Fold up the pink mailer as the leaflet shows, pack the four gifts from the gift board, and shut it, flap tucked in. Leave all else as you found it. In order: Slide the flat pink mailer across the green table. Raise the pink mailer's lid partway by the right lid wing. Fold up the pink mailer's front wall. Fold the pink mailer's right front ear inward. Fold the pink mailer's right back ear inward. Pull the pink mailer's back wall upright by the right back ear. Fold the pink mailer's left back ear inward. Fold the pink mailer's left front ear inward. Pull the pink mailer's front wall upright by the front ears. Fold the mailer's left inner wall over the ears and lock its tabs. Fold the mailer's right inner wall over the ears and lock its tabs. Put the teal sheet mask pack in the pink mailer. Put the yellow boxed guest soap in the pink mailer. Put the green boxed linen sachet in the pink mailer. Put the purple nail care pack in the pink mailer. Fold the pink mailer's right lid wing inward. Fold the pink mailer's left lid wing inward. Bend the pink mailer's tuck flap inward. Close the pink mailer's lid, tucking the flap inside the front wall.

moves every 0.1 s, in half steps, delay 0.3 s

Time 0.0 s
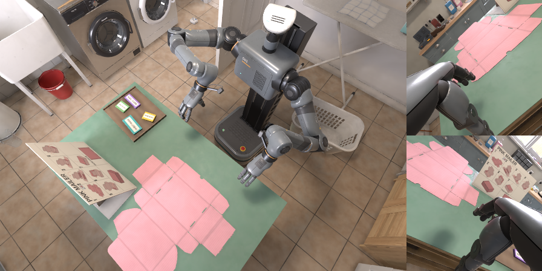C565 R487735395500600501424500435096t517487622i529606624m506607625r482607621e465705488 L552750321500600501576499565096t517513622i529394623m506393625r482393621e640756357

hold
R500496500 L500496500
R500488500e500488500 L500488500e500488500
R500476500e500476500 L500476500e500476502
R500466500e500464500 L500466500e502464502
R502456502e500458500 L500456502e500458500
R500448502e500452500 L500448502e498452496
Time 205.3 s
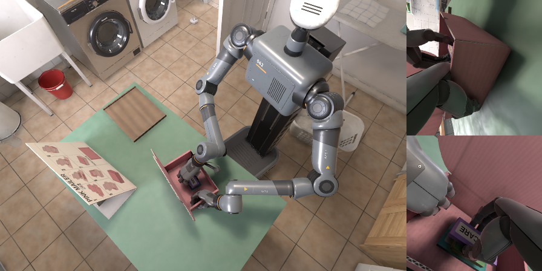C565 R481767318500600499416500445035t517519624i526571625m506571625r485571621e502725422 L492776287450578461555494417004t513459622i525439623m506439624r486440621e611712298

Rt500499500i500501500
R498506500t500498500i500502500m500502500r500502500
R498498500t500498500i500502500m500503500r500503500
R498474500t500495500i501507500m500507500r499507500
R498446502t500490500i501511500m500511500r499512500e484488501
R496426514496500498500t500486500i501515500m500515500r499514500e478488515
R489420532492500494500t500485500i502516500m500516500r499516500
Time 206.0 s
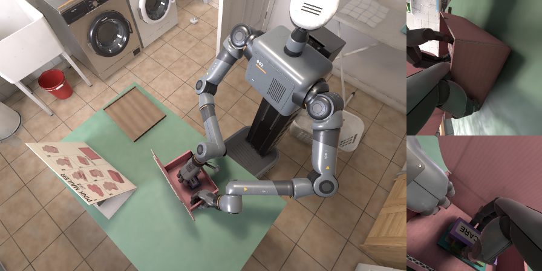C565 R481763319500600500416500445046t517515624i526577625m506577625r485577621e502725422 L492776287450578461555494417004t513459622i525439623m506439624r486440621e611712297

R474442561486498488500
R461472585479498485500
R453490598477498483500
R449496598475498483500
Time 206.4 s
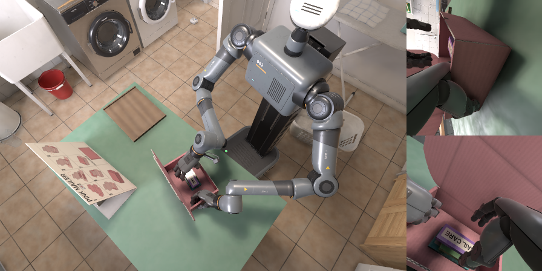C565 R479749326504600493417499445077t517500624i528593625m506593625r483593621e498725430 L492776287450578462555494417004t513459622i525439623m506439624r486440621e611712298

R449500594473496481500e514504626
R447502590473496481500
R440504574473498481500
R436510554471498479500
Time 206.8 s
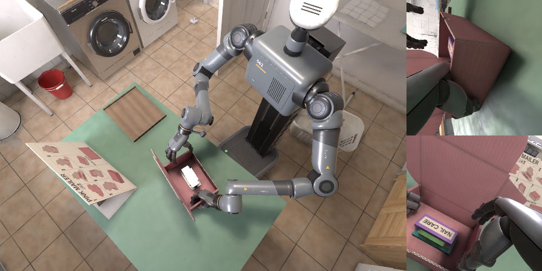C565 R469747349519594472418499442081t517498624i528595625m506595625r483594621e500728458 L492776287450578461555494417004t513459622i525439623m506439624r486440621e611712298

R431514536471496479500
R431514524471496479500
R436514516473498481500
R446512510477498485500
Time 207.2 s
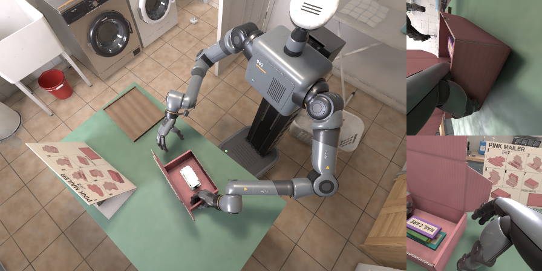C565 R458748359532584456420499440081t517498624i528595625m506595625r483594621e503726473 L492776287450578461555494417004t513459622i525439623m506439624r486440621e611712297

R468506505486500492500
hold
hold
R500502496
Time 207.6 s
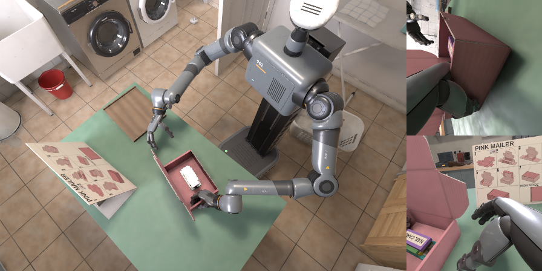C565 R447749362541572444421497439081t517498624i528595625m506595625r483594621e501724474 L492776287450578461555494417004t513459622i525439623m506439624r486440621e611712297

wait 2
L502512500t504486495i499507498m500504499r500502499
L502506500t500499500i500501500m500501500r500501500
L502500500t500501500i500499500m500499500r500499500
L504490500t500501500i500498500m500498500r500498500
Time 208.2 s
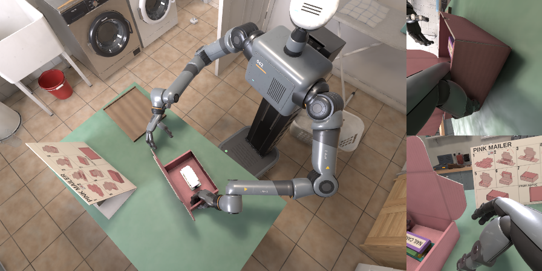C565 R447749362541572443420497439081t517498624i528595625m506595625r483594621e502724474 L492776287450578461555494417004t513459622i525439623m506439624r486440621e611712297

L508466504t500501500i500498500m500498500r500497500
L514436510t500502500i500498500m500497500r500497500
L521414517502500502500t501514500i501491500m500492500r499492500
L523404521504496502500t503520500i501485500m500487500r499488500
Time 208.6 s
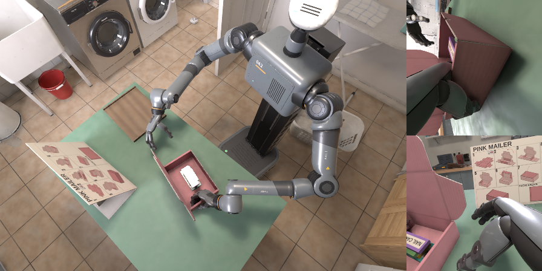C565 R447749361541572444420497439081t517498624i528595625m506595625r483594621e502724474 L493775287451578462555493417009t513462623i525436624m506437624r486438621e613711297

L517404521508486502500t503517500i501488500m500490500r499490500
L511410520514476502500t502509500i501495500m500496500e524492501
L505422520518470503500i500501500
R500502500 L501430520518468503500i500503500
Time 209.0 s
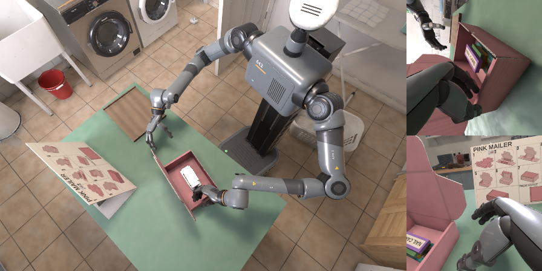C565 R447749361541572443420497439081t517498624i528595625m506595625r483594621e502724474 L497756291451578462557496418034t515476623i526425624m506427624r485428621e621704294

L499434518518466503500t501500500
L499436518518466503500
L501438518518468503500
L501436518518468505500
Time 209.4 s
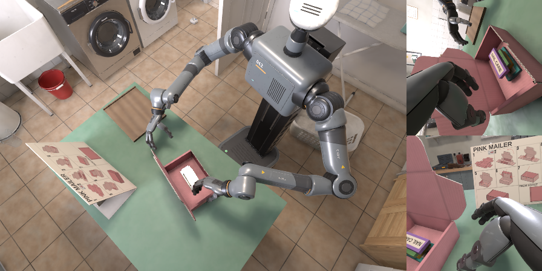C565 R447749361541572444420497439081t517498624i528595625m506595625r483594621e502724474 L498739295458582462574507433040t516481623i526424624m506425624r485425621e623706295

L499436518518466505500
L501436518518466503500
L501436518518466503500
L501436518518466503500
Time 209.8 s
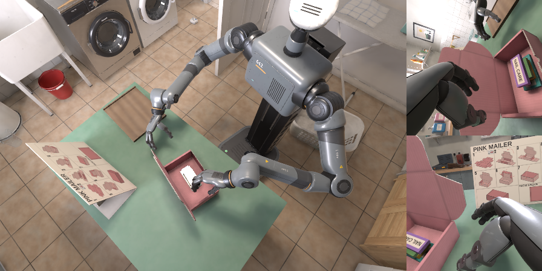C565 R447749361541572444420497439081t517498624i528595625m506595625r483594621e502724474 L498725299465586464588517455040t517481623i526425624m506425624r485425621e620710297

L499434516518468503500
L499436518518468503500
L491442516518466503500
L478450515518466503500
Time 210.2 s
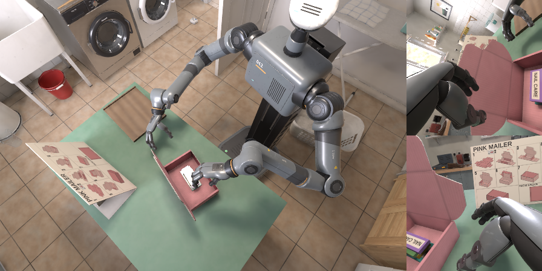C565 R447749361541572444420497439081t517498624i528595625m506595625r483594621e502724474 L499711302471590468595524482040t517481623i526425624m506425624r485425621e613711297

L458464511518468503500
L438476508518468505500
L424486504516468505500
L416492505516466503500
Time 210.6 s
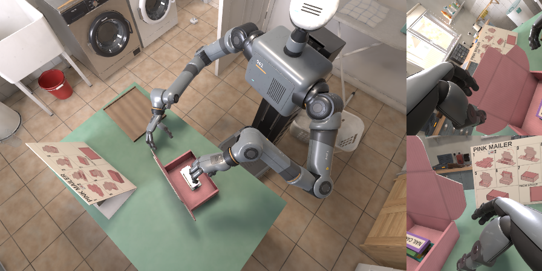C565 R447749361541572444420497439081t517498624i528595625m506595625r483594621e502724474 L495699306476594474596527510040t517481623i526425624m506425624r485425621e598710297

L414494505518466503500
L416494505518470505500
L428500504512478504500
L446504502506484504500
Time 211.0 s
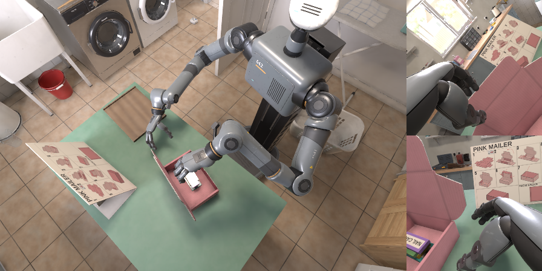C565 R447749361541572444420497440081t517498624i528595625m506595625r483594621e502724474 L476696307480596483588526541040t517481623i526425624m506425624r485425621e578707301

L470504501
L492502500502498502500
hold
hold
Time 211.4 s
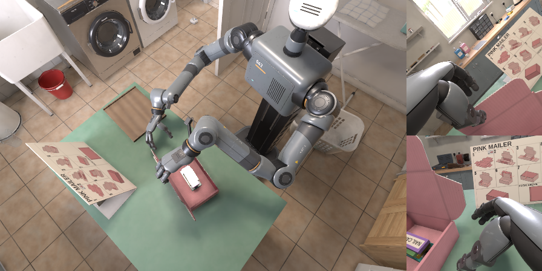C565 R447749361541572443420497440081t517498624i528595625m506595625r483594621e502724474 L465696308480597486581524553040t517481623i526425624m506425624r485425621e568704306

hold
hold
L496516496t500496500i500503500m500505500r501506500
L492534494
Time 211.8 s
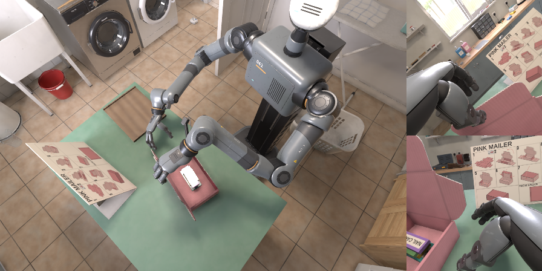C565 R447749361541572444420497439081t517498624i528595625m506595625r483594621e502724474 L464697308480597487581524554040t517481623i526425624m506425624r485425621e568704306

L492542492t500496500i500503500m500505500r501506500
L492540492t500497500i500503500m500505500r501506500
L492538494500498500500t500497500i500503500m500505500r501506500
L492536496t500497500i500503500m500505500r501506500
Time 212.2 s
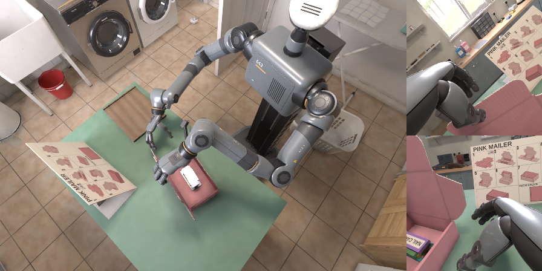C565 R447749361541572444420497439081t517498624i528595625m506595625r483594621e502724474 L463702307480597487581524553032t517478623i526428624m506430624r485430621e569706307

L496524496t500497500i500503500m500505500r501506499
Lt500497500i500503500m500505500r501506499
Lt500496500m500505500r501506500
L500498500t500496500i500503500m500505500
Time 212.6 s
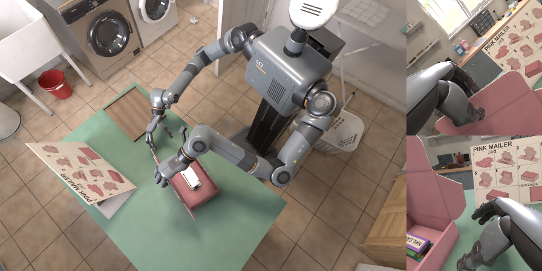C565 R447749361541572444420497439081t517498624i528595625m506595625r483594621e502724474 L461710306480597487581524554025t517475623i526431624m506436624r486438621e570709308

Lt500496500m500505500r500505500
Lt500496500i500503500m500505500r501506500
Lt500496500i500503500m500505500
Lt500496500i500503501m500505500
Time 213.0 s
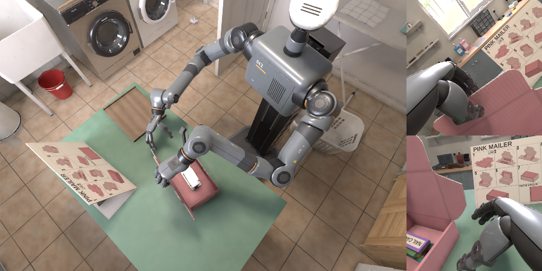C565 R447749361541572444420497439081t517498624i528595625m506595625r483594621e502724474 L461710306480597487581524554016t517470623i525435624m506442625r487444621e570709308

Lt500496500i500503501
Lt500501500i500504500
Li499506500
Li499506500
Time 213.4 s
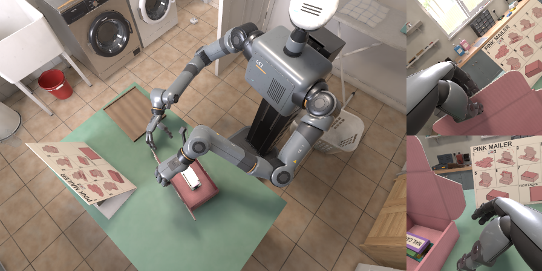C565 R447749361541572444420497439081t517498624i528595625m506595625r483594621e502724474 L461709306480597487581524554007t517467624i525438625m506448625r487448622e570709308

L496504498i499505500
L494506496t500499500i500505500
L494506496t501487496i500506497m500504498r500503499
L496508496t502476492i499511495m500507497r500504498
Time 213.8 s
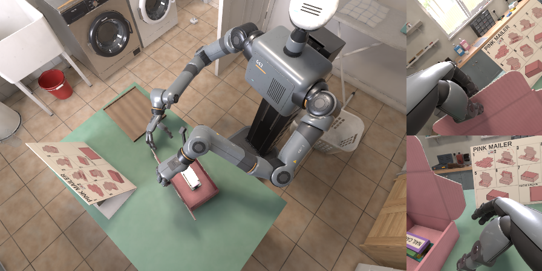C565 R447749361541572444420497439081t517498624i528595625m506595625r483594621e502724474 L461710306480597487581524554005t517468623i524444625m506448625r487448621e570709308

L498508498t504470487i499514492m500509495r500505498
L500510500i499512494m500509495r500506497
Lt504473488i499513494m500510495
hold
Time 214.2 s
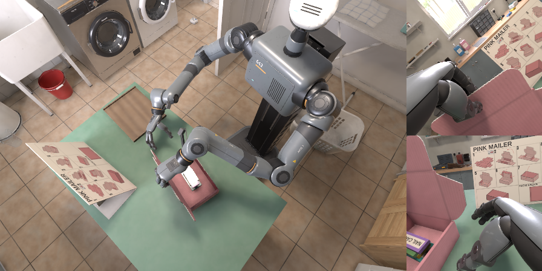C565 R447749361541572443420497439081t517498624i528595625m506595625r483594621e502724474 L460711305480597487581524554000t517463623i524449623m506449624r487448621e570709308

L498510498
hold
R494500496
R473500485500498498500
R455502469
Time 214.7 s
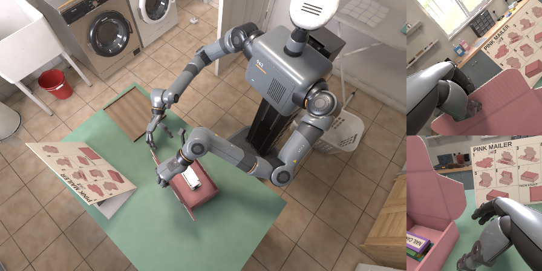C565 R447749361541572443420497439081t517498624i528595625m506595625r483594621e502724474 L460711305479597486581525554000t517463622i524449623m506449624r487448621e570709308

R470502445500498500500
R500500430
R530498445502502504500
R551498472502504508500
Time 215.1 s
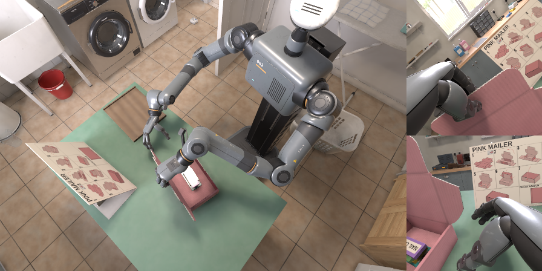C565 R441749357542571444421498439081t517498624i528595625m506595625r483594621e497723467 L460711305479597486581525554000t517463622i524449623m506449625r487448621e570709308

R562500498500506512500
R562502510501508516500 Lt504474489m500511494
R564502500499510518500
R564502486499510518500i500497500
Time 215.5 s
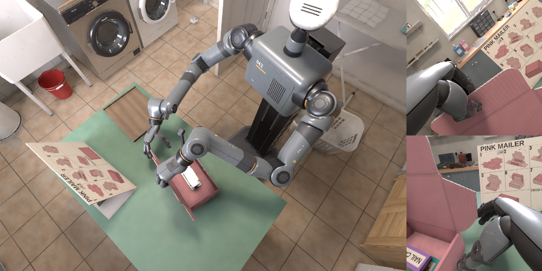C565 R448749348538574444420495440081t517498624i528595625m506595625r483595621e500727465 L460711305479597487581525554000t517463622i524449623m506449625r487448621e570709308

R561502470501510518500i500496501
R553504456501512520500i500496501
R538504445501514520500i500495501
R526504437501514520500
